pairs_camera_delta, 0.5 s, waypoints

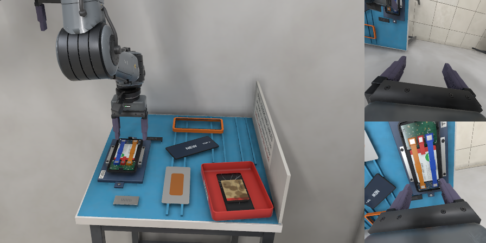R -153 39 1141, -1 87 49, -100 -3 3, 71. L -366 -286 1145, -2 87 49, -100 -3 3, 94. Base. Camera 655, 2 -87 -49

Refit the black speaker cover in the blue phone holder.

R: position x=+50 y=-20 z=+72 rotation rx=-0.1 ry=+0.0 rz=+0.0 | L: position x=+0 y=+0 z=+0 | base forward=+0 left=+0 turn_left=+0.0
